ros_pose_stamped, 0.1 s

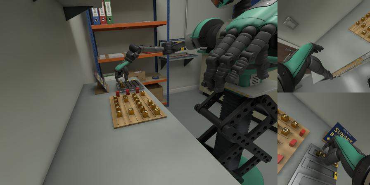R 585 -291 62, 2 -1 -100, 100 5 2, 16, tips 16 25 125, 15 69 125, 6 44 66, -10 42 59, -22 41 53. L 402 360 234, 0 0 -100, -100 0 0, 96, tips 15 12 123, 21 -106 124, 4 -106 125, -12 -107 122, -28 -104 102. Camera 623 563 317, -15 -91 -37, -98 19 -8
right_pose: {position: {x: 0.5851, y: -0.2910, z: 0.0625}, orientation: {x: 0.690, y: 0.724, z: 0.003, w: 0.009}}
right_gripper: {position: 0.0160}
right_thumb: {thumb_x: 0.0156, thumb_y: 0.0254, thumb_z: 0.1245}
right_index: {index_x: 0.0154, index_y: 0.0688, index_z: 0.1252}
right_middle: {middle_x: 0.0065, middle_y: 0.0440, middle_z: 0.0662}
right_ring: {ring_x: -0.0097, ring_y: 0.0417, ring_z: 0.0588}
right_little: {little_x: -0.0219, little_y: 0.0406, little_z: 0.0535}
left_pose: {position: {x: 0.4018, y: 0.3595, z: 0.2343}, orientation: {x: 0.707, y: -0.707, z: -0.001, w: 0.003}}
left_gripper: {position: 0.0960}
left_thumb: {thumb_x: 0.0151, thumb_y: 0.0120, thumb_z: 0.1231}
left_index: {index_x: 0.0211, index_y: -0.1057, index_z: 0.1242}
left_middle: {middle_x: 0.0040, middle_y: -0.1062, middle_z: 0.1253}
left_ring: {ring_x: -0.0125, ring_y: -0.1069, ring_z: 0.1215}
left_little: {little_x: -0.0281, little_y: -0.1044, little_z: 0.1022}

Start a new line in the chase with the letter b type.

right_pose: {position: {x: 0.5772, y: -0.2570, z: 0.0825}, orientation: {x: 0.689, y: 0.725, z: 0.003, w: 0.009}}
right_gripper: {position: 0.0159}
right_thumb: {thumb_x: 0.0150, thumb_y: 0.0253, thumb_z: 0.1245}
right_index: {index_x: 0.0145, index_y: 0.0687, index_z: 0.1258}
right_middle: {middle_x: 0.0065, middle_y: 0.0434, middle_z: 0.0719}
right_ring: {ring_x: -0.0097, ring_y: 0.0406, ring_z: 0.0625}
right_little: {little_x: -0.0208, little_y: 0.0394, little_z: 0.0575}
left_pose: {position: {x: 0.4017, y: 0.3598, z: 0.2344}, orientation: {x: 0.707, y: -0.707, z: -0.001, w: 0.003}}
